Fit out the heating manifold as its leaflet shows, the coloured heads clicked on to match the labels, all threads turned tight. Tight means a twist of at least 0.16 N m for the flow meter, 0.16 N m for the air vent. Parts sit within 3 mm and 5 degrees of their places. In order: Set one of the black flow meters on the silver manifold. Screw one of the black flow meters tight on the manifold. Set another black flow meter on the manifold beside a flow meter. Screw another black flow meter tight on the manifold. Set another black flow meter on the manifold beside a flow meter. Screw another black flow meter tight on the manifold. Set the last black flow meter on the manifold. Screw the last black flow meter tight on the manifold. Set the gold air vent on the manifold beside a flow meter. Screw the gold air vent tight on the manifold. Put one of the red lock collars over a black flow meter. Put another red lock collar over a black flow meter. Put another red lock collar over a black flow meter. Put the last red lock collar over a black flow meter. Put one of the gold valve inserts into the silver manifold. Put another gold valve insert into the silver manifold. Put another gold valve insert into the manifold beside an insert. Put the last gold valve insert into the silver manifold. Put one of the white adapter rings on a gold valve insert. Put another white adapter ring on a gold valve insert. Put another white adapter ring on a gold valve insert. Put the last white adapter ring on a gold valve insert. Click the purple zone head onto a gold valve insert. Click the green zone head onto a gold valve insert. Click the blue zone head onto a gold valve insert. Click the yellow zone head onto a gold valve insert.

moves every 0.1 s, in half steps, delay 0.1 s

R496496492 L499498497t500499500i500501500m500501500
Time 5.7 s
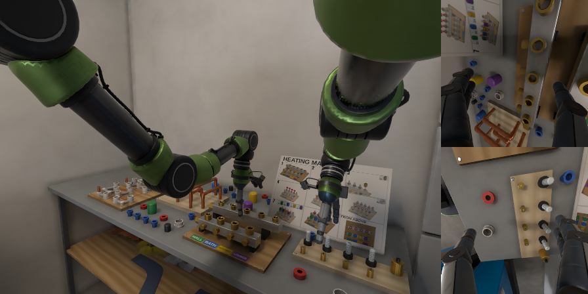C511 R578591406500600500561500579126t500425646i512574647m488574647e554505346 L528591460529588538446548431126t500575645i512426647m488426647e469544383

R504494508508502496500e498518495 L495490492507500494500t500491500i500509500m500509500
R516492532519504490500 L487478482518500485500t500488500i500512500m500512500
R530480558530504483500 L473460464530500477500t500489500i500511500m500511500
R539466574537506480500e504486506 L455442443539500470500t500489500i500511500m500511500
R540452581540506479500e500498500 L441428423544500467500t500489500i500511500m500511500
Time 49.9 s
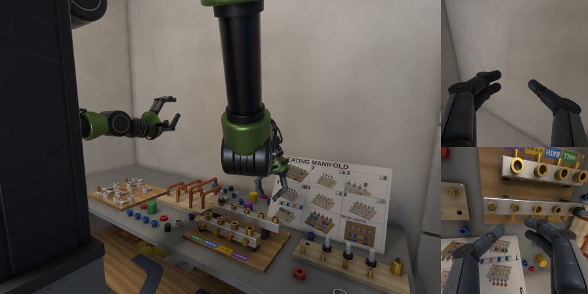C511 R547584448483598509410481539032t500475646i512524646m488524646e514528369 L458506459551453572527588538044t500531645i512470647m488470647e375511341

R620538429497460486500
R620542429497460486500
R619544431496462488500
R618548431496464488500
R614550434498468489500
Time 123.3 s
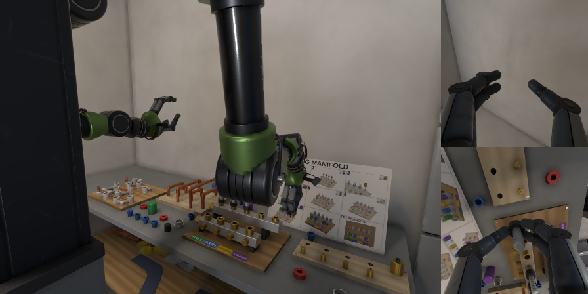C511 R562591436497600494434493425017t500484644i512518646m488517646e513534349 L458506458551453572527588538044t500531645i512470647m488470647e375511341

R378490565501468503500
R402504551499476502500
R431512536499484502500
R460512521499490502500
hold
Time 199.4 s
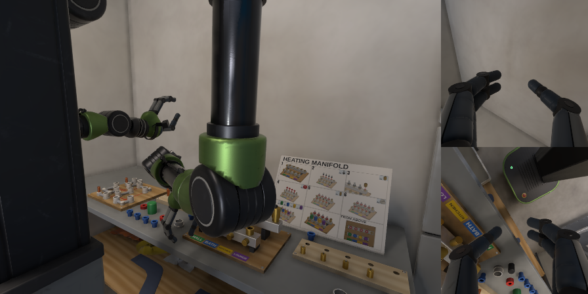C511 R471600412495600498415495447041t500470645i512529646m488529646e503537330 L458506458551453572527588538044t500531645i512470647m488470647e375511341

hold
B501502500
B503507500
B506515500
B510524500
B514532500
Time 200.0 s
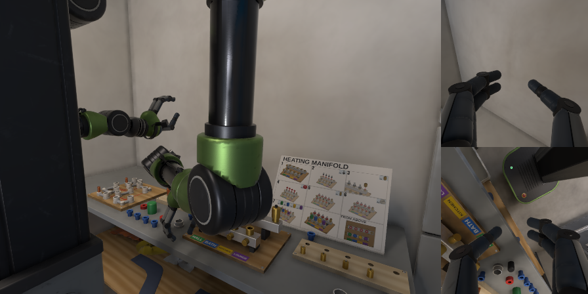C511 R470600413495600498415495447041t500470645i512529646m488529646e502537333 L457505460551453572527588538044t500531645i512470647m488470647e374511343

B517539500
B519545501
B522551501
B524556500
B526560500
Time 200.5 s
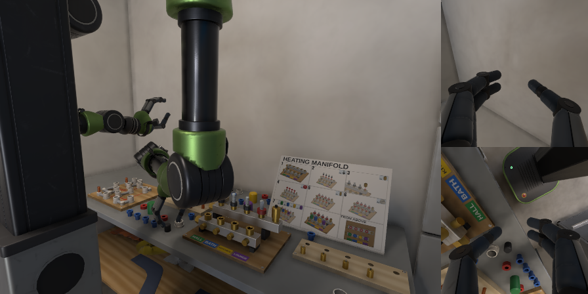C511 R456600436495600498415495447041t500470645i512529646m488529646e489537352 L442506483551453572527588538044t500531645i512470647m488470647e362511363

B527563500
B528565500
B529566500
B529566501
B528566501
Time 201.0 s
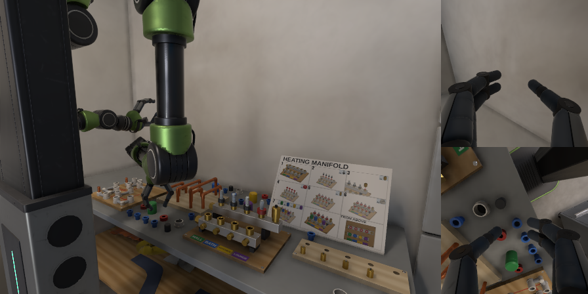C511 R436600468495600498415495447041t500470645i512529646m488529646e471537383 L423506515551453572527588538044t500531645i512470647m488470647e343511394

B527564501
B526560500
B524556500
B522551500
R501498496500500500500 B520546500
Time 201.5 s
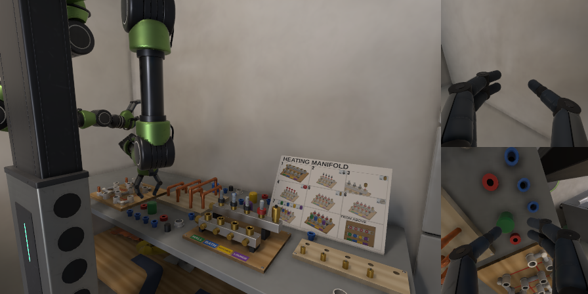C511 R418600498496600497415495447041t500470645i512529646m488529646e452537414 L404506545551453572527588538044t500531645i512470647m488470647e324511424

R501498496 B517539500
B514532501
B510524501
B507516500
B503508500
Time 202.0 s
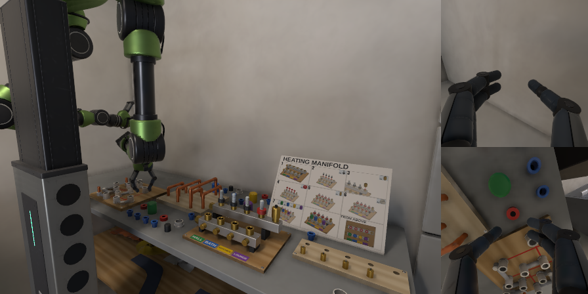C511 R407600515496600497416495447041t500470645i512529646m488529646e441537432 L394506562551453573527588538044t500531645i512470647m488470647e313511442

hold
hold
hold
hold
hold
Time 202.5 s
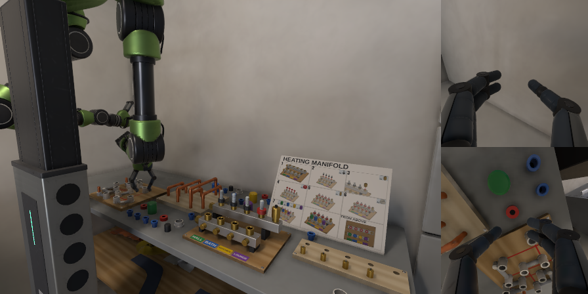C511 R407600515496600497416495447041t500470645i512529646m488529646e440537434 L394506561551453572527588538044t500531645i512470647m488470647e312511444

hold
hold
hold
hold
R507520492
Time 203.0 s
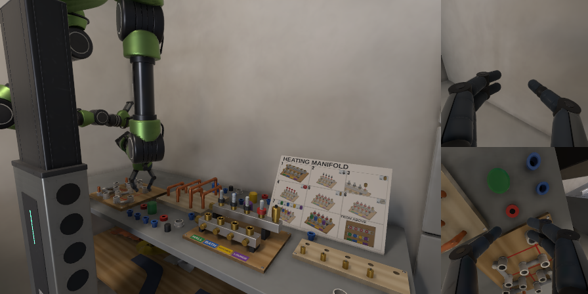C511 R407600515496600497416495447041t500470645i512529646m488529646e440537434 L393506562551453572527588538044t500531645i512470647m488470647e312511444

R511542487
R511570487
R507586492
R504588495
R501582496t500504500i500496500m500497500
